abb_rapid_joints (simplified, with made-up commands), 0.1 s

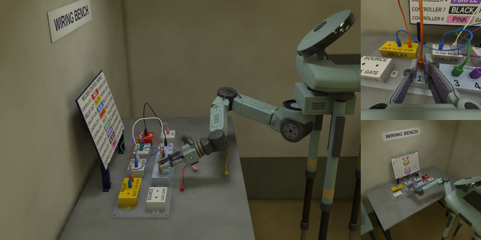R joints 39 101 -94 128 -152 77 95, 797 188 82, 91 12 -39, 13 -99 0, 14. Torso joints 597. Base. Camera 634 1673 877, 6 -93 -37, -100 -5 -3
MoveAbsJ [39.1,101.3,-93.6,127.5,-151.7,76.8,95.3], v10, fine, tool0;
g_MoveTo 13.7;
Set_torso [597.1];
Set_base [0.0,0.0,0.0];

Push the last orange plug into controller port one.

MoveAbsJ [39.0,100.6,-94.5,127.3,-152.0,76.5,95.4], v60, fine, tool0;
g_MoveTo 0.0;
Set_base [0.1,-0.1,0.0];
